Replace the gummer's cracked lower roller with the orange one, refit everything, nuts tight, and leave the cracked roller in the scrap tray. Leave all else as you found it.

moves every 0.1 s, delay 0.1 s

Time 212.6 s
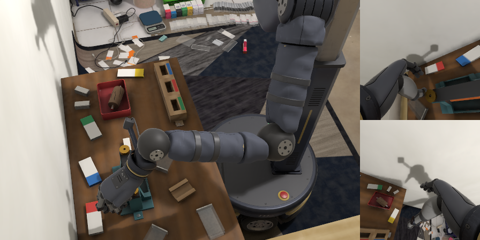C551 R450655498500600500400500499096t515488623i521606624m504606625r487607622l472604602e489625577 L458729370500600500588500548035t512477624i524427625m507427625r490460566l479461560e556702395

L498501519t505506501
L505502519t506509501
L513503515t505512502
L518504508t503515502
L518503499t499514502
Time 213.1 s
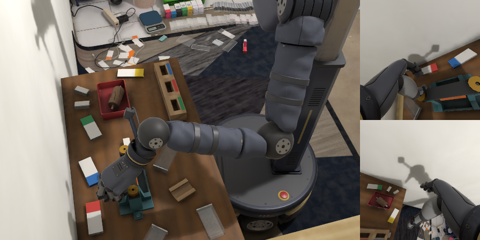C551 R450655499500600500400500499096t515488623i521606624m504606625r487607622l472604602e489625577 L459729378500600500588500548034t519476624i524427625m507427625r490460566l479461560e559705397

L515502493t497509501
L512501496t497501500
L509500502500498500500t497495499
L505497504500487500500t498494499
R500501501 L503495502500473500500t499495499
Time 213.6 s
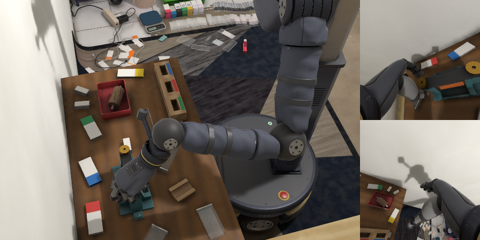C551 R451655498500600500400500499096t515488623i521606624m504606625r487607622l472604602e489625577 L466729377500600500587500549043t516484625i524427625m507427625r490460566l479461560e564705397

L501496501500458499500t499497500
L499499501500450499500t500497500i500503500m500502500
L498504501499459500500t500496500i500501500l500500499
L499507501499474500500t501487497i499506499m500507498r500499498l500499498
L501505500500488499500t500496500i500504500m500505500r500499500l501500500
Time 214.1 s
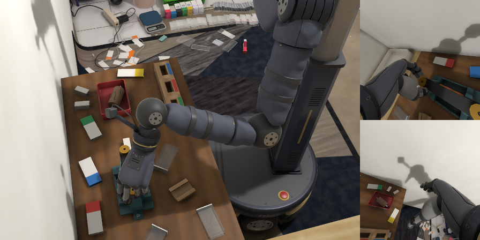C551 R450655499500600500400500499096t515488623i521606624m504606625r487607622l472604602e489625577 L467728377500600500531500595033t515477624i524429625m507429625r490460566l478461559e549711412

Lt500499501r500500501l500500501
L500501499t499506501i500502501m500498501
Li500503500
Lt500503500i500504500
Li500502500
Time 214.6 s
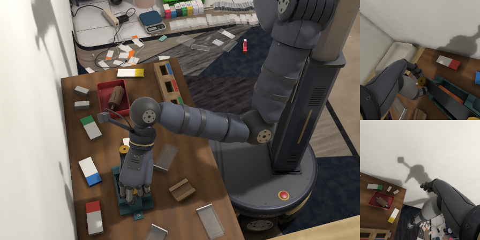C551 R450655499500600500400500499096t515488623i521606624m504606625r487607622l472604602e489625577 L467729377501600500525499597030t515477624i524434625m507431625r490460566l478461560e548711412

Lt501486497i499505498m499507498r500500498l501500499
Lt502473492i498511496m499513495r500500497l501500497
Lt503467487i498516494m499516493r500500497
Lt502477492i499513496m500509497r500500497l501500497
Lt502480494i499512497m500507498r500500497l501499497
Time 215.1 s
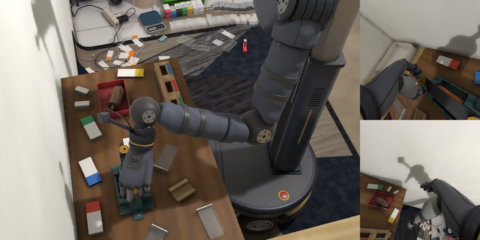C551 R450655499500600500400500499096t515488623i521606624m504606625r487607622l472604602e489625577 L467729377501600501525499597020t515471623i523435625m506436623r490460564l479461557e548711412

Lr500500497
Lr500500497l500500498
Lt503480493r500500497l500500498
L500501500500501500500
L500501500500509501500
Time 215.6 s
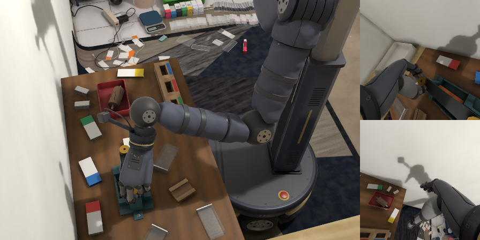C551 R450655499500600500400500499096t515488623i521606624m504606625r487607622l472604602e489625577 L467729377501600500525499597021t515471623i524435625m506436624r490460559l479460554e548711412

L500501500500520501500i498513496r500499498l500499498
L500501500500530500500t503477492i497515495m500509497e524494478
L499501500500537500500t503473490i497516494m500510496
L499501500500540500500t502470488i497518493m500511495r499499499l500499499
L500501501500540500500t500470488r499498499
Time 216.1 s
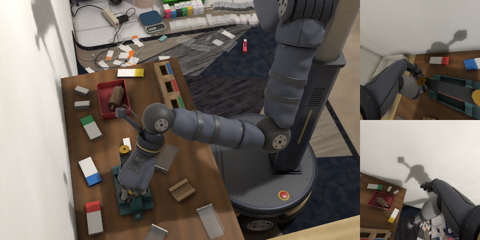C551 R451654499500600500400500499096t515488623i521606624m504606625r487607622l472604602e489625577 L467729377500600500563500578020t518471623i523435625m505437624r491459557l479459551e558709404

L500501501501540500500m500509496
L499501501501539501500t497471488i499519493
L500501501500495500500
Lt493472488r500499500
hold
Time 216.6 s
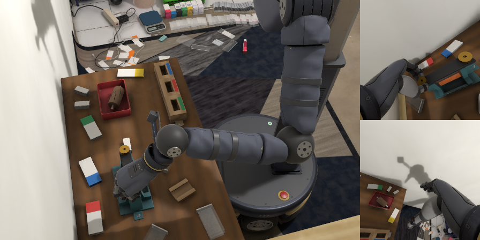C551 R451654498500600500400500499096t515488623i521606624m504606625r487607622l472604602e489625577 L467729377501600500589499545018t520470623i525435625m505437624r490458556l478458551e565704395

hold
hold
L499501500500510500500
L498500501500520501500
L498501501500529501500t495472488m501510496
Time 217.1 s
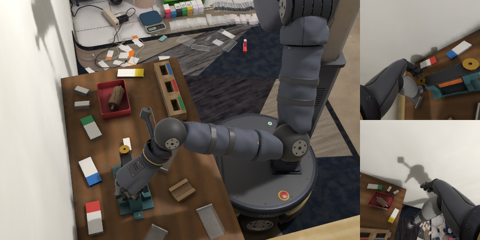C551 R451655499500600500400500499096t515488623i521606624m504606625r487607622l472604602e489625577 L467729377501600500591499542018t519470623i525435625m505437624r490457556l478458551e566703394

L498501501501532500500e503483480
L500501500500500500500
L500501501t492472488i497518494
hold
hold
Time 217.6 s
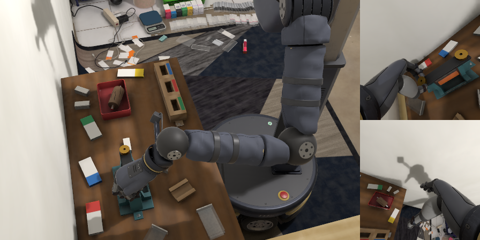C551 R450655499500600500400500499096t515488623i521606624m504606625r487607622l472604602e489625577 L467729377500600499597500523018t519470623i525436625m506437624r490457556l478458551e568700390

hold
L499501500500502500500t493471488i497517494
L499501501500510500500
L499501501501519500500
L499501501501525500500
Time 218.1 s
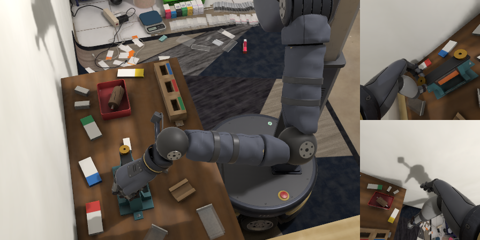C551 R451655499500600500400500499096t515488623i521606624m504606625r487607622l472604602e489625577 L467729377500600499598500518018t519470624i525436625m506437624r490457556l478458551e568699389

L499501501501527501500t491471487
L499501502500522501500
L499501502500515500500t489471487m501508497
L500501502500511500500
L500501501500497500500t487471487
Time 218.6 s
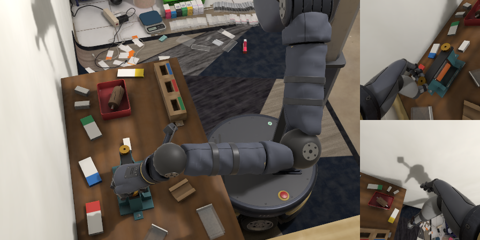C551 R451655498500600500400500499096t515488623i521606624m504606625r487607622l472604602e489625577 L467729377500600500598500480018t521470623i525435625m505439624r490457556l478458551e567693383

hold
hold
Lt486471487
hold
Lt493480493i498511497m500505498
Lt497495499i499503500m500501500
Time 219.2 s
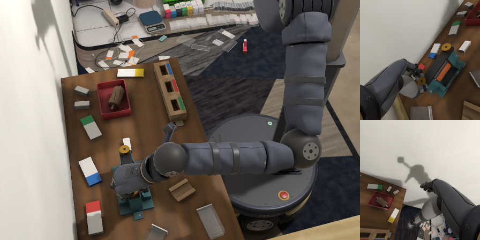C551 R451655499500600500400500499096t515488623i521606624m504606625r487607622l472604602e489625577 L467729377500600500599500484018t521470623i525435625m506438624r490457556l478458551e567693384

Lt500501500i500499500m500499500
Lt499502500i500498500m500497500
L500501501500501500500t498503500i501497500m500496500
Lt498504500i500495500m501494500r500500501l500500501
Lt495505500i500497500m501494501r500503503l500501503
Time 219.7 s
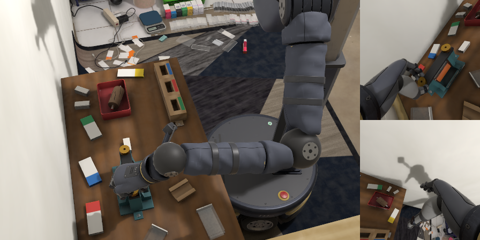C551 R450655499500600500400500499096t515488623i521606624m504606625r487607622l472604602e489625577 L466729377499600500598501482027t521475624i525431626m506434624r490457556l478458551e567693383

Lt495503501i499498500r500503504l501503504
L500498500t496506501i499495500m500493501r500500504l500501504
L500487500t498513500i500487500m500486500r500500503l500501502
L501474501500498500500t499520500i500480500m500480500l500500502
L502461502500491500500t499516500r500500502
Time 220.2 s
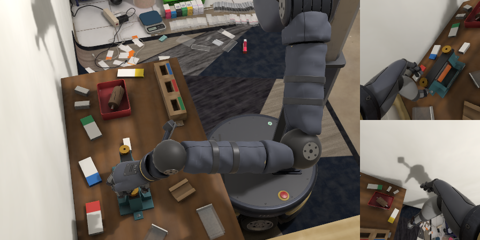C551 R450655499500600500400500499096t515488623i521606624m504606625r487607622l472604602e489625577 L466724377499600500598501483050t516485625i524421626m506420625r490459561l478460555e567692383

L504456502500482500500r500500502l501500502
L506462504500470499500r500500502e497498499
L508471505500463499500r500500502l500500502e493504504
L507479505500464500500r500500502l500500502
L506487504500470500500
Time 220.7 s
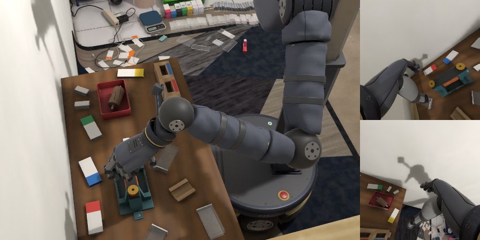C551 R451655499500600500400500499096t515488623i521606624m504606625r487607622l472604602e489625577 L470704379500600500595500530075t515498625i524409626m506409625r490459564l478461558e566691381

L503493503500480500500r500501501
L502497502500489500500
L501499501
hold
hold
